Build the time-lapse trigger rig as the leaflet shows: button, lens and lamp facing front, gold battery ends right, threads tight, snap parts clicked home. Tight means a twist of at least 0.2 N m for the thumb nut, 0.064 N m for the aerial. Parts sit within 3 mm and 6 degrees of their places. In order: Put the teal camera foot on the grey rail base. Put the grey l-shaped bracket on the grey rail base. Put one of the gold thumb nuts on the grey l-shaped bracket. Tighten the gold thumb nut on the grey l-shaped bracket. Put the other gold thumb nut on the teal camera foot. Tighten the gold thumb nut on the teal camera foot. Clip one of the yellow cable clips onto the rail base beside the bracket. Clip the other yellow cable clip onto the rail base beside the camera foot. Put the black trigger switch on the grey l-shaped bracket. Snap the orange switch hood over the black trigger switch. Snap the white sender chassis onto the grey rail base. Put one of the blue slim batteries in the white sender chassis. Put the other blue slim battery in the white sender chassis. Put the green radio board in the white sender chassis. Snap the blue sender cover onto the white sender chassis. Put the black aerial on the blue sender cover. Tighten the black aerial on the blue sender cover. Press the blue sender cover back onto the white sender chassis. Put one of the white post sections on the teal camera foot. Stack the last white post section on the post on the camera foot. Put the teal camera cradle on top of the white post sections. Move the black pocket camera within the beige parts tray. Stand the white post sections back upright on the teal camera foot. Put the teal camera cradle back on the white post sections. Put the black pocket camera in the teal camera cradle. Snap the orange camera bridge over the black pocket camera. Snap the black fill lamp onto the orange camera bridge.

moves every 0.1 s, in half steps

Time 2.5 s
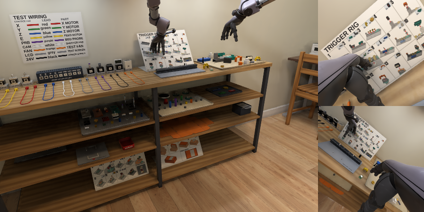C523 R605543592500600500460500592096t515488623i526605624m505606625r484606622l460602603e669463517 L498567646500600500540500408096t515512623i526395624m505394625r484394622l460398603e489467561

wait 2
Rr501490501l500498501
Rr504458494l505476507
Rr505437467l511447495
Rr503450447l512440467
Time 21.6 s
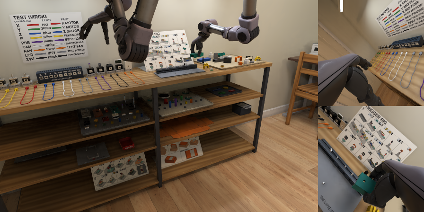C523 R562572637500600500443500582035t515522624i523571626m505571625r488542556l472539551e613531545 L419528522475597496597525493096t515512623i526395624m505394625r484394622l460398603e472532454

R489508502500506500500
R476516504500512500500
R461526506500518500500
R452534507500524500500
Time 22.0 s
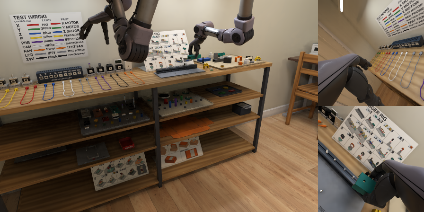C523 R558575638500600500449500586035t515522624i523571626m505571625r488542556l472539551e606533544 L419528521475597496597525493096t515512623i526395624m505394625r484394622l460398603e472532453

R448536507500526500500
R451536506500524500500
R468534505501516498500
R484530502501508498500
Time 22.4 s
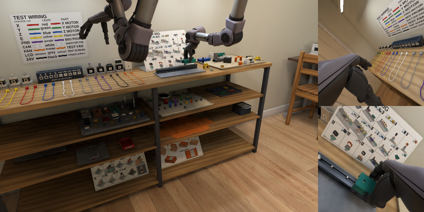C523 R548583639500600500464500593035t515522624i523571626m505571625r488542556l472539551e591534543 L419528521475597496596525493096t515512623i526395624m505394625r484394622l460398603e472532453

R496518500
hold
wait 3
R502500501
R503500502
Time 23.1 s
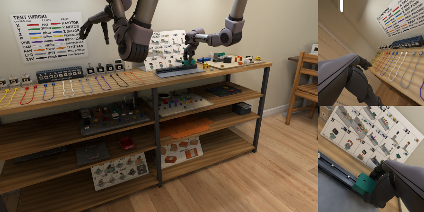C523 R548585639500600500465500594035t515522624i523571626m505571625r488542556l472539551e590534543 L419528521475597496597525493096t515512623i526395624m505394625r484394622l460398603e472532453

hold
R502500501
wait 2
R501502498
R503506499
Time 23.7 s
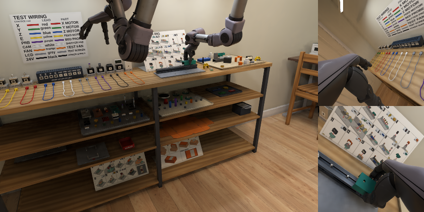C523 R548585639500600500465500594035t515522624i523571626m505571625r488542556l472539551e590534543 L419528521475597496597525493096t515512623i526395624m505394625r484394622l460398603e472532453

R503506499
R502506501
R500508500
R500508500
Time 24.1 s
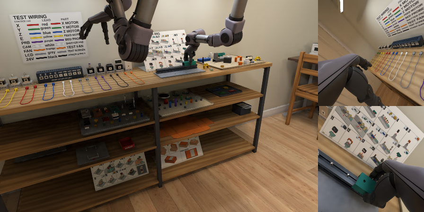C523 R549587639500600500465500594035t515522624i523571626m505571625r488542556l472539551e591534543 L419528521475597496597525493096t515512623i526395624m505394625r484394622l460398603e472532453

hold
hold
hold
R498510499
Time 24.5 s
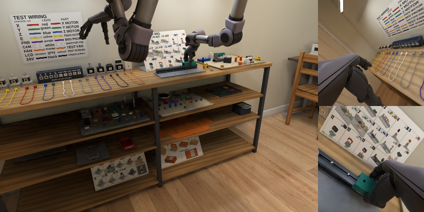C523 R549587639500600500465500594035t515521624i523571626m505571625r488542556l472539551e590534543 L419528521475597496597525493096t515512623i526395624m505394625r484394622l460398603e472532453

R498518499
R500522500
R502520501
R500512500
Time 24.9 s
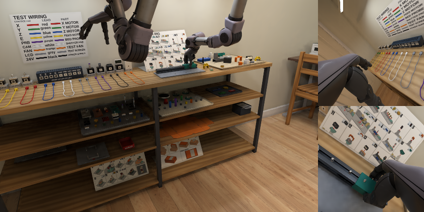C523 R549591639500600500465500594035t515521624i523571626m505571625r488542556l472539551e590534543 L419528521475597496597525493096t515512623i526395624m505394625r484394622l460398603e472532453

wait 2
R500502500t502518496i499490498m500491497
R500500500t501500500i500499500m500499500
Rt500499500i500501500m500501500
hold
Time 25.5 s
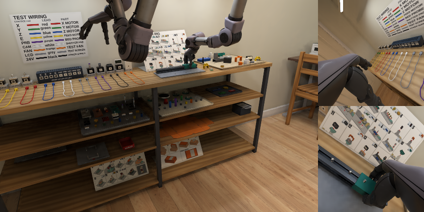C523 R549591639500600500465500594039t515518624i523572626m505572625r488542556l472539551e590534543 L419528521475597496597525493096t515512623i526395624m505394625r484394622l460398603e472532453

Rt500501500i500501500m500501500
Rt500500499i500501500m500501500
Rt500496500i500505500m500505500
R500498500t500493500i501508500m500508500r500499505l500499504
R500482500t500492500i501509500m500510500r500498506
R500464500t500495500m500506500r500499507l500499505
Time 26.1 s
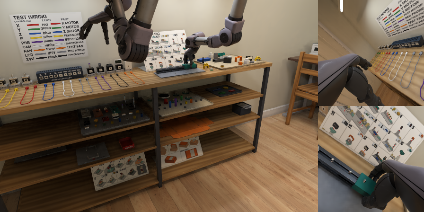C523 R549590639500600500465500594053t515512624i523580626m505580626r489541560l473538554e590534543 L419528521475597496597525493096t515512623i526395624m505394625r484394622l460398603e472532453

R506442502t500498500r500499505l500499505
R513428501500498500500r500500504
R527426506500494500500
R541436507500492500500
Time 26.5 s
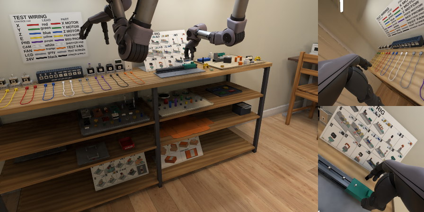C523 R551578640500600501464500593058t515510624i524583626m505583625r489540565l473537559e595533544 L419528521475597496597525493096t515512623i526395624m505394625r484394622l460398603e471532453

R538452508
R526466505499496502500
R511484502t500501500
hold
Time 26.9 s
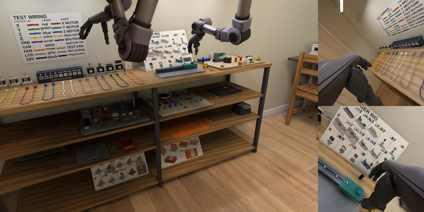C523 R557569641500600501460499592058t515510624i524583626m505583625r489540566l473537559e603532546 L419528521475597496597525493096t515512623i526395624m505394625r484394622l460398603e471532453

R500502500498500499500
hold
R500500500
B500499500
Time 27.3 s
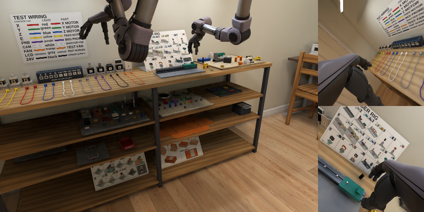C523 R557569641500600500460500592057t515511624i524583626m505583625r489540566l473537559e602532546 L419528521475597496597525493096t515512623i526395624m505394625r484394622l460398603e472532453

B501494500
B502484500
B503472500
B504462500
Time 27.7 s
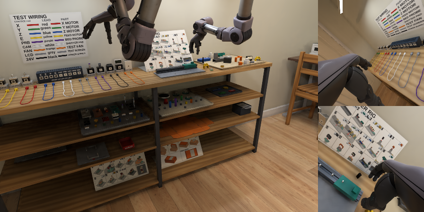C523 R562569645500600500460500592057t515511624i524583626m505583625r489540566l473537559e607532551 L423528525475597496597525493096t515512623i526395624m505394625r484394622l460398603e476532458

B505453500
B506445500
B506438499
B506434499
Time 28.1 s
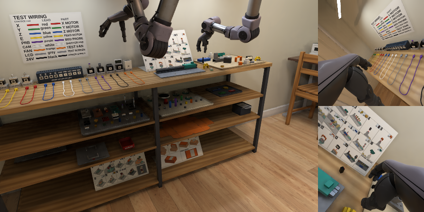C523 R576569658500600500460500592057t515511624i524583626m505583625r489540566l473537559e624532566 L438528538475597496597525493096t515512623i526395624m505394625r484394622l460398603e493532473

B507433500
B507434500
B507435500
B507440500
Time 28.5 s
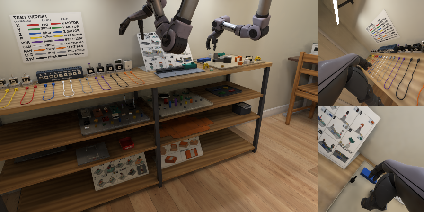C523 R601569679500600500460500592057t515511624i524583626m505583625r489540566l473537559e646532584 L462528560475597497597525492096t515512623i526395624m505394625r484394622l460398603e515532492

B506444500
B505452500
B504461500
B503472500
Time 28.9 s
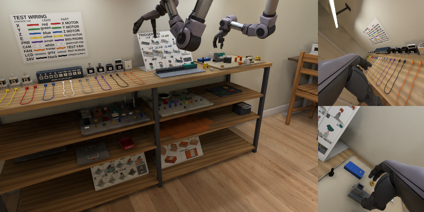C523 R617569693500600500460500592057t515511624i524583626m505583625r489540566l473537559e662532599 L478528574475597496597525492096t515512623i526395624m505394625r484394622l460398603e531532506

B502484500
hold
hold
hold
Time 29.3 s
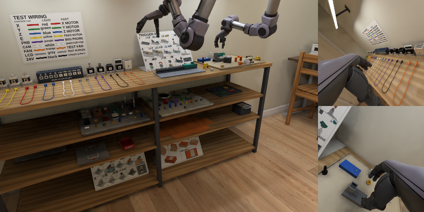C523 R620569696500600500460500592057t515511624i524583626m505583625r489540566l473537559e665532601 L481528577475597496597525492096t515512623i526395624m505394625r484394622l460398603e534532509

hold
hold
hold
R503514502
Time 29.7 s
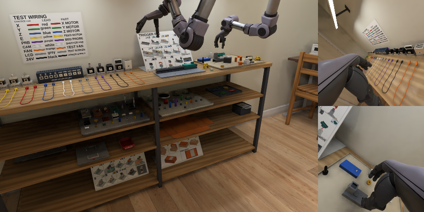C523 R620569696500600500460500592057t515511624i524583626m505583625r489540566l473537559e665532601 L481528577475597496597525492096t515512623i526395624m505394625r484394622l460398603e533532509

R507528504
R507530504502500501500
R505526503
R502516501
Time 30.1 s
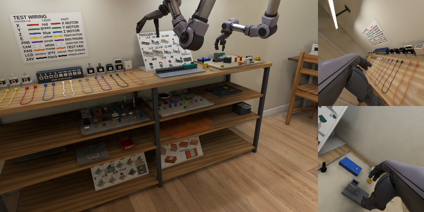C523 R621574697500600500460499592057t515511624i524583626m505583625r489540566l473537559e665532601 L481528577475597496597525492096t515512623i526395624m505394625r484394622l460398603e534532509

hold
hold
R500500500
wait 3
R498500499
hold
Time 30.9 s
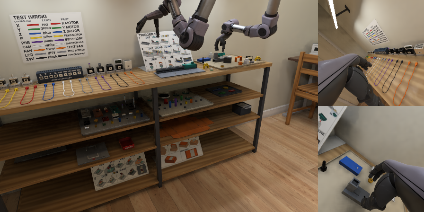C523 R621575697500600501460499592057t515511624i524583626m505583625r489540566l473537559e665532601 L481528577475597496597525492096t515512623i526395624m505394625r484394622l460398603e534532509

hold
hold
R500516500500498500500
R500534500498496499500
R500552500498496499500
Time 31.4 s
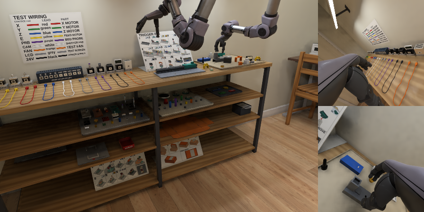C523 R621579697500600500459500591057t515511624i524583626m505583625r489540566l473537559e664532600 L481528577475597496597525492096t515512623i526395624m505394625r484394622l460398603e534532509

R500562500
R500560500
R500550500
R500536500
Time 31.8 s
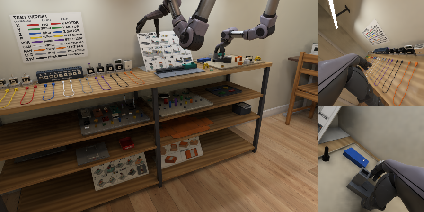C523 R621591697500600500458500591057t515511624i524583626m505583625r489540566l473537559e661533600 L481528577475597496597525492096t515512623i526395624m505394625r484394622l460398603e534532509

R500528500
R501516498
R500504500
hold
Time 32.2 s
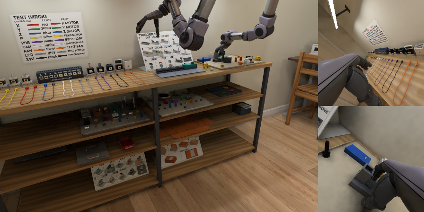C523 R621595697500600500458500591057t515511624i524583626m505583625r489540566l473537559e660533600 L481528577475597496597525492096t515512623i526395624m505394625r484394622l460398603e534532509

R500500500
Rt500502500i500499500m500498500
R500500500500504500500t500505500i500495500m500495500
R500500500500506500500t500509500i499492500m500491500
Rt500511500i499490500m500490500
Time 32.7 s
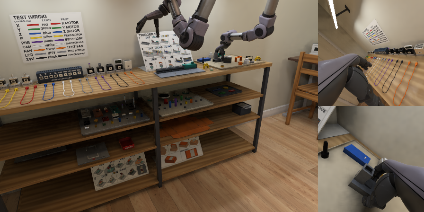C523 R621595697500600500460500592048t515515624i523578626m505578626r489540566l473537559e660533600 L481528577475597496597525492096t515512623i526395624m505394625r484394622l460398603e534532509

Rt500511500i499489500m500489500
Rt500509500i499494500m500494500
Rt501505499i500496499m500497499
Rt502519495i499491497m500491496r500500498l500500498
R500498500t503532489i499484495m500485493r500500497
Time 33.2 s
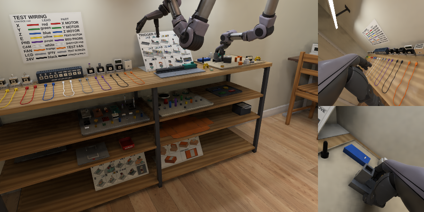C523 R621595697500600500460500592036t515521624i523571625m505572625r489540565l473538558e660533600 L481528577475597496597525492096t515512623i526395624m505394625r484394622l460398603e534532509

R500480500t503535488i499483495m500484494l500500497
R501462498t503536487i498481495m500482494r500500497
R502450489r500500497l500500498
R499444476500502500500l500500498
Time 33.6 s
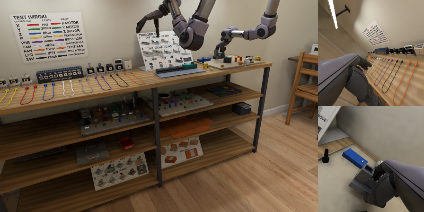C523 R621586695500600500461500592035t514522624i523571625m505572625r489540561l473537555e662533599 L481528577475597496597525492096t515512623i526395624m505394625r484394622l460398603e534532509

R498440451500504500500m500481493r500500497l500500498
R500440431500504500500
R502442420499504502500t505534488r500501497l500501498
R501446422497504501500
